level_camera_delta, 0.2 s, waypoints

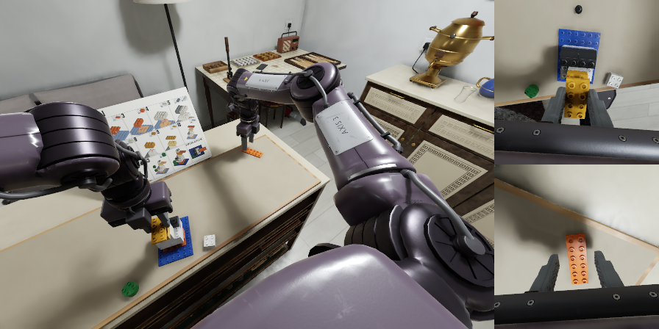R 4 523 610, 0 100 0, 48 0 88, 50. L -213 412 188, 0 100 0, 94 0 34, 31. Base. Camera 580, 0 73 68, 100 0 0

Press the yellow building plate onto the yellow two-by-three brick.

R499500500 L499504500501500500469 B500500500
